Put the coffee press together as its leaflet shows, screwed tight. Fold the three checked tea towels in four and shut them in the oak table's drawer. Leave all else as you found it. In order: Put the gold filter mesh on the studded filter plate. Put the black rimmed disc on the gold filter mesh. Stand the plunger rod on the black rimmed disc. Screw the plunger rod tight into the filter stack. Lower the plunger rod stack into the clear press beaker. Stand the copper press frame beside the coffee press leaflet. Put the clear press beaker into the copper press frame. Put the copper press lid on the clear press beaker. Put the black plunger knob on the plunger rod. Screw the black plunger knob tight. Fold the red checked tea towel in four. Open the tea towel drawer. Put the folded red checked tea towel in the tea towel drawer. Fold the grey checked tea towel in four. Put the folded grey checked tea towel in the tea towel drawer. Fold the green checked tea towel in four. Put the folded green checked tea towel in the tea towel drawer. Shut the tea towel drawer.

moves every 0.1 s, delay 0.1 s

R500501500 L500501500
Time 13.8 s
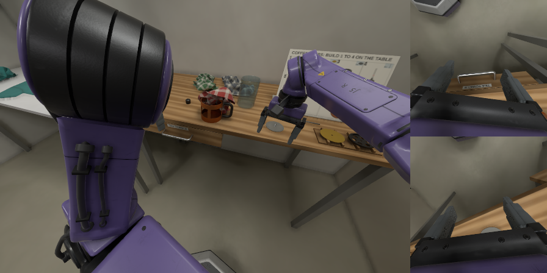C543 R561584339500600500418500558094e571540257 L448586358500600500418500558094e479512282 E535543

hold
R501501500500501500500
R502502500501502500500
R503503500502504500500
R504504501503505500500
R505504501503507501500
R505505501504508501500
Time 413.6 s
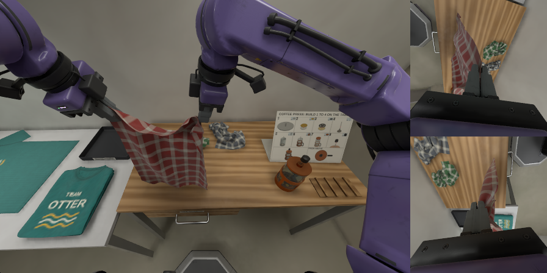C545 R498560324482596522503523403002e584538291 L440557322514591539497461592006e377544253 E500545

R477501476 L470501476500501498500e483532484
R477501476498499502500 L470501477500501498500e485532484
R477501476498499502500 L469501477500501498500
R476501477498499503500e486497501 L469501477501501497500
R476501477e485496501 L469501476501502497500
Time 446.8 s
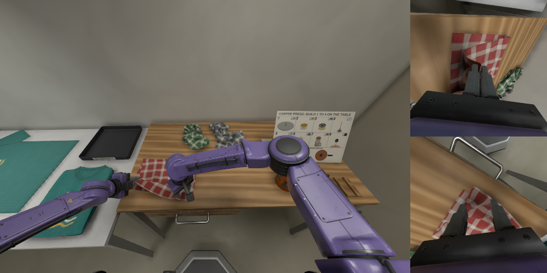C545 R474658315496600502423498437048e556578306 L416659332519576563506436576006e366581233 E500545

R495506498499523499500e489497499
R495506497499523499500e489498499
R496506498499524499500
R496507498499524499500
R497507498499524499500
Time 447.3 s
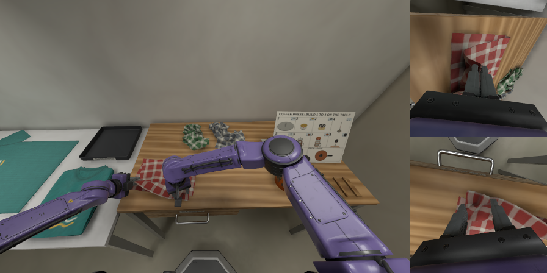C545 R472661314498600501405499468048e552577306 L416660332519576563506435576006e366581234 E500545

R498507499499524499500e493499499
R499507499499524499500
R499508499499522499500
R499509499500517500500
R500510500500510500500
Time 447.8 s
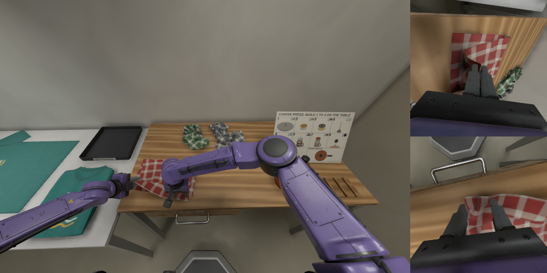C545 R471664314500600500400500503048e548576305 L416660332519576563506436576006e366581234 E500545

R500512500
R501514500
R500516500e497510500
R500516499e499512500 Le500502499
R500516499
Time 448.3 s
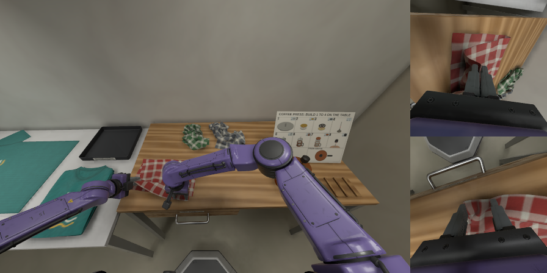C545 R471669314500600500400500509048e546577305 L416659332519576563506436576006e366581234 E500545

R500513500
R500511500
R500508500
hold
hold
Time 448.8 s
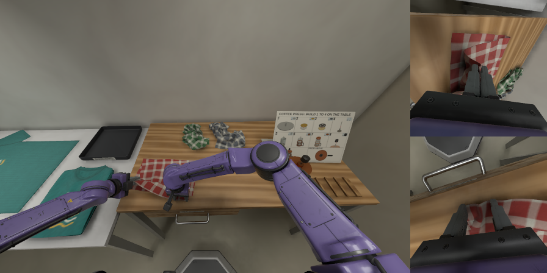C545 R471674314500600500400500509048e545581305 L416660332519576563506436576006e366581234 E500545

hold
hold
hold
R500501500500500500495
hold
hold
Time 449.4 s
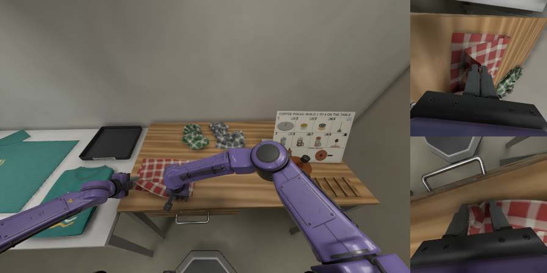C545 R471674314500600500400500509043e545581305 L416660332519576563506436576006e366581234 E500545

hold
hold
hold
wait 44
R501501500500500500494
hold
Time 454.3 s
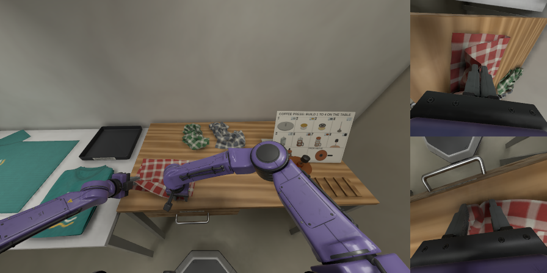C545 R471674314500600500400500509043e545581305 L416660332519576563506435576006e366581234 E500545

hold
R500501500
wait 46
R500501500500500500494
hold
hold
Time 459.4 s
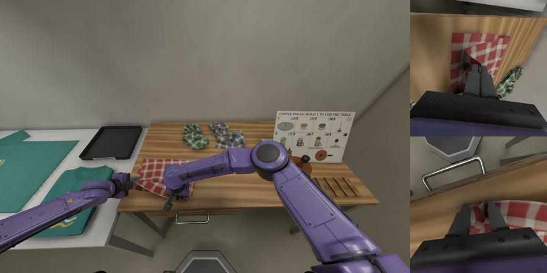C545 R471674314500600500400500509030e545581305 L416660332519576563506435576006e366581234 E500545

hold
hold
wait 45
R500501500500500500494
hold
R500501500500500500497
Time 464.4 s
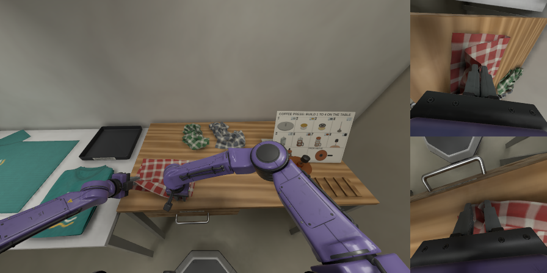C545 R471674314500600500400500509025e545581305 L416660332519576563506435576006e366581234 E500545

R500501500500500500490
hold
R501501500500500500510
hold
hold
